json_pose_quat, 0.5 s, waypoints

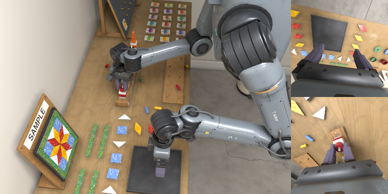R 435 -149 97, 0 0 -100, 97 -23 0, 27. L 220 290 209, 0 0 -100, 0 100 0, 94. Base. Camera 218 822 1119, 7 -67 -74, -99 -11 0
{"right": {"position": [0.435, -0.149, 0.097], "rotation": [0.001, 0.786, 0.619, 0.000], "gripper": 0.027}, "left": {"position": [0.220, 0.290, 0.209], "rotation": [0.000, 0.000, 1.000, 0.000], "gripper": 0.094}, "base": [0.000, 0.000, 0.000]}

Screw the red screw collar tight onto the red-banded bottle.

{"right": {"position": [0.436, -0.149, 0.097], "rotation": [0.001, 0.885, 0.465, 0.001], "gripper": 0.000}}
